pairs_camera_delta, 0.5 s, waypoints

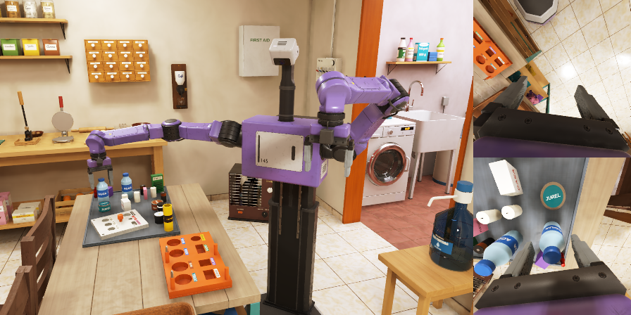R -623 124 1657, 0 96 29, -83 16 -54, 73. L 243 30 961, 0 96 29, 90 12 -42, 94. Base. Camera 1534, 0 -96 -29

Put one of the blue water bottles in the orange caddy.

R: position x=+0 y=+22 z=+6 rotation rx=-0.2 ry=+0.0 rz=+0.1 | L: position x=+0 y=+0 z=+0 | base forward=+0 left=+0 turn_left=+0.0
